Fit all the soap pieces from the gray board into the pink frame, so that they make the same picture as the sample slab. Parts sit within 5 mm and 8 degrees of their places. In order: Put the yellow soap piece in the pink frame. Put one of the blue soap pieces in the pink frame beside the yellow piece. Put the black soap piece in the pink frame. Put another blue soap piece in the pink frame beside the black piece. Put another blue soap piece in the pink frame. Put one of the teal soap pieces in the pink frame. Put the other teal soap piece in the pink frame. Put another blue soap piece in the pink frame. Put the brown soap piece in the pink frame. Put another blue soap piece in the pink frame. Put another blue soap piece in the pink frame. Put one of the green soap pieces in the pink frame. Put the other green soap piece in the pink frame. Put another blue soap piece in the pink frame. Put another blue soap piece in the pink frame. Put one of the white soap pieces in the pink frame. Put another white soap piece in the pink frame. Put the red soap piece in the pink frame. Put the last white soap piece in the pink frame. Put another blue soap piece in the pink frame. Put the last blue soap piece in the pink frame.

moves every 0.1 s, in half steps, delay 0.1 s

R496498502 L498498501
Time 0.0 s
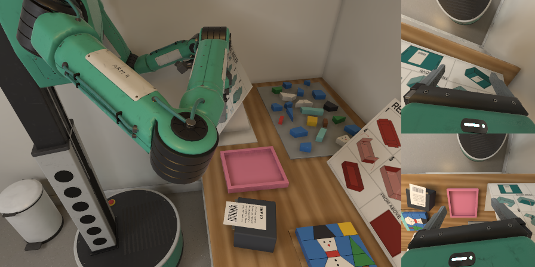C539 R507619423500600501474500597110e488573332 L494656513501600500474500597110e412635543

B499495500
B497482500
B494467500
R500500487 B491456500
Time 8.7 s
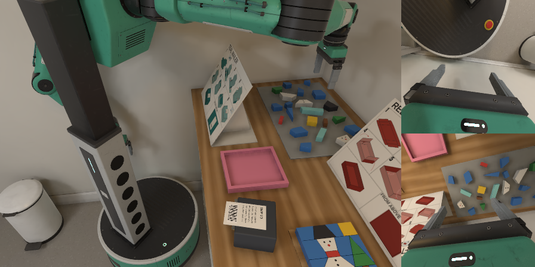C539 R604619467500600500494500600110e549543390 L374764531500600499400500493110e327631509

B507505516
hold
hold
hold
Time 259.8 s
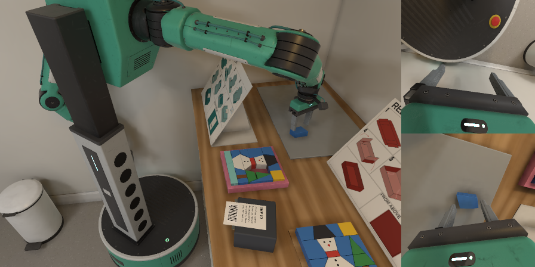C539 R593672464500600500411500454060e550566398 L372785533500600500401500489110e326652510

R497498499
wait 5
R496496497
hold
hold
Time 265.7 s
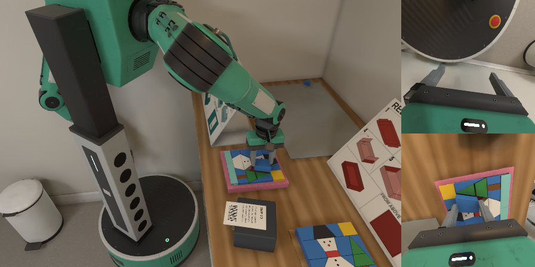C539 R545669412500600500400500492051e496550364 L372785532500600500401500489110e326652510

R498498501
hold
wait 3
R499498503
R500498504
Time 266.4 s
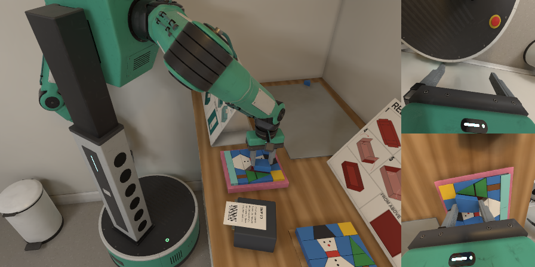C539 R545669412500600500400500492051e497550364 L372785532500600500401500489110e326652510

hold
hold
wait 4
R498502501
R498504501500502500500
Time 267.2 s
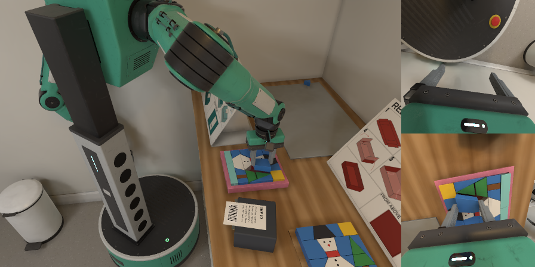C539 R545669412500600500400500492051e497550364 L372785532500600500401500489110e326652510

R499506503
R499510503
R499516503
R501520502
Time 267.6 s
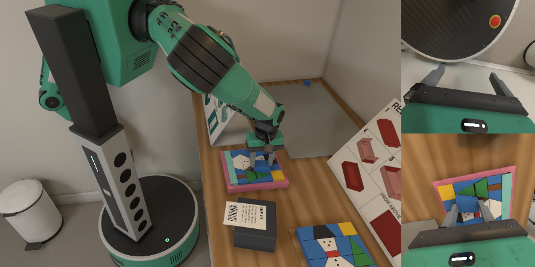C539 R545672412500600500400500493051e498552364 L372785532500600500401500489110e326652510

R501516502
R500512500
R498506501
R501502502
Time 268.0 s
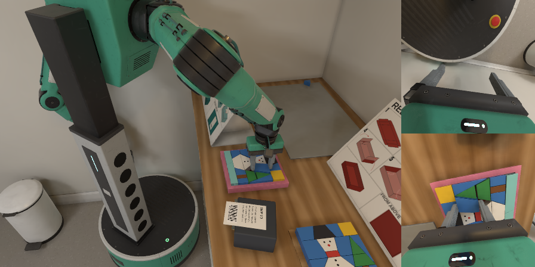C539 R545675412500600500400500493051e500553365 L372785532500600500401500489110e326652510

R501500502
hold
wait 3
R498498501500500500510
R498498501500500500505
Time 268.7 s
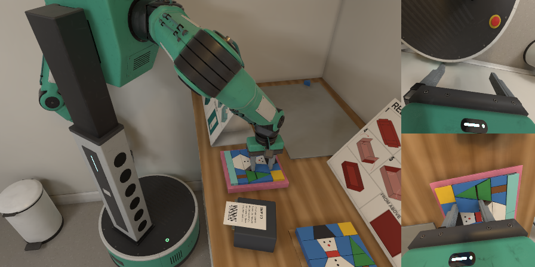C539 R546675412500600500400500493051e501554365 L372785532500600500401500489110e326652510

hold
hold
hold
hold
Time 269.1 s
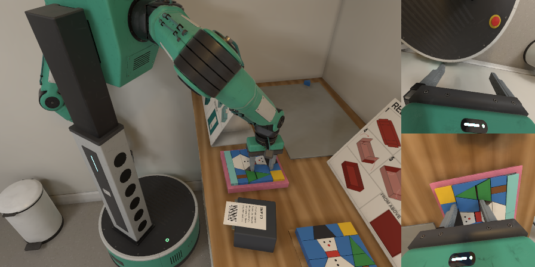C539 R546675412500600500400500493056e500554365 L372785532500600500401500489110e326652510

R499470503
R499446503500498500500e469472494
R501458502500494500500
R508484502500488500500
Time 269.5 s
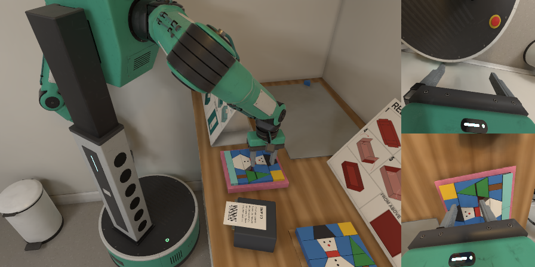C539 R546668412500600500400500491056e497550364 L372785532500600500401500489110e326652510

R522498507500474500500
R535500511500458500500
R549498515500440500500e547498516
R560498520500424500500e556502520
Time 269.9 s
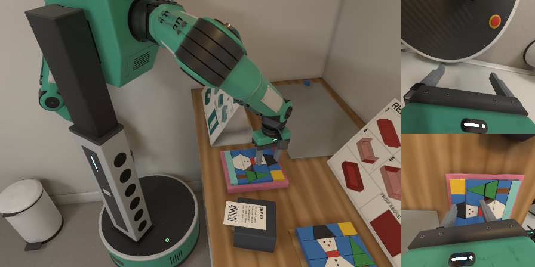C539 R553668414500600500408500461056e504549367 L372785532500600500401500489110e326652510

R562498524500414500500e561504525
R563498525500410500500e559506525
R561498526500406500500e554508526
R559498530500402500500e553510527
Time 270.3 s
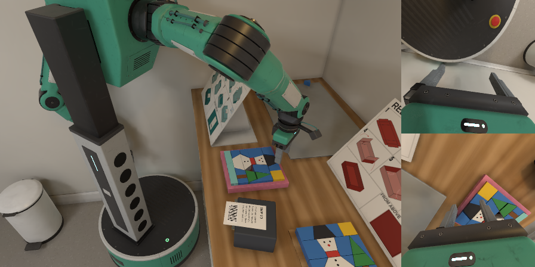C539 R566668418500600500444500417056e514550371 L372785532500600500401500489110e326652510

R557498535500398500500e550514526
R554498537500398500500e548516527
R544498536500410500500e540514524
R532498531500426500500e531512520
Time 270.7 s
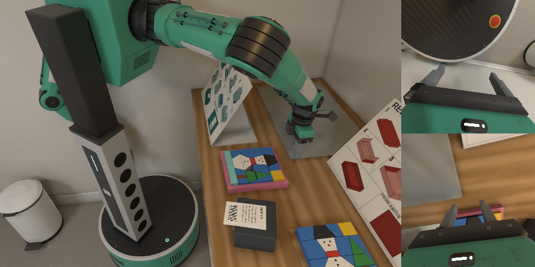C539 R579668426500600500523500403056e527553378 L372785533500600500401500489110e326652510

R520498521500448500500
R510498515500466500500
R505498509502482499500
R502498504502492499500
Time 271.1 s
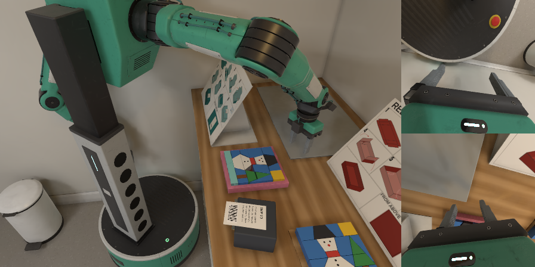C539 R582668430500600500550500413056e530554380 L372785532500600500401500489110e326652510

hold
hold
hold
B500500504
B500500517
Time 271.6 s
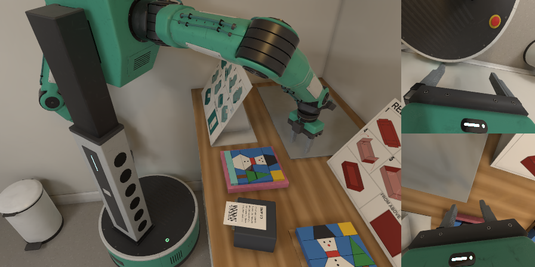C539 R582668430500600500551500414056e530554380 L372785532500600500401500489110e326652510

B500500534
B500500549
B500500559
R499498503 B500500563
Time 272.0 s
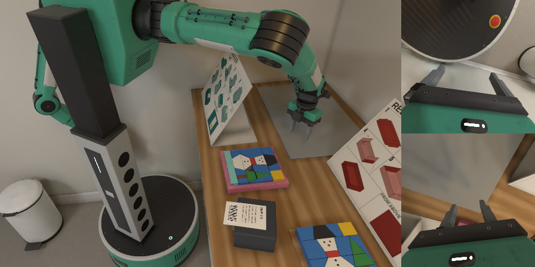C539 R587668450500600501560501420056e539554391 L367785528500600500403500478110e323652502

B500500562
B500500554
B500500541
B500500525
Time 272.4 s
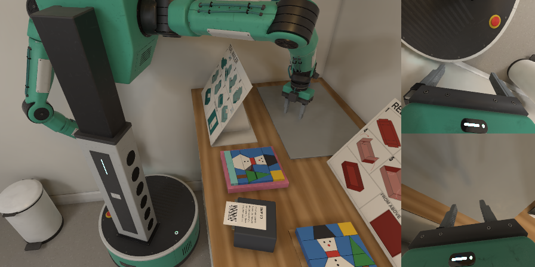C539 R590668481500600500573500432056e553554416 L359785520500600500408500461110e321652486

hold
hold
hold
hold
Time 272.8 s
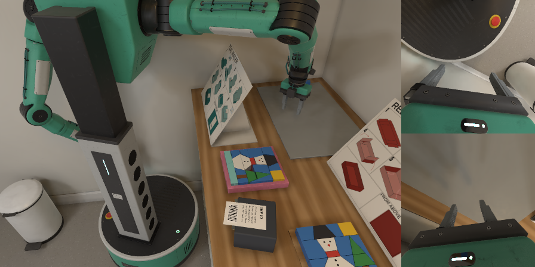C539 R590668486500600500575500434056e556554423 L358785518500600500409500459110e321652482

hold
R504502507500494500482
R510506515500486500500
R522506533500468500500
R538500555500448500500
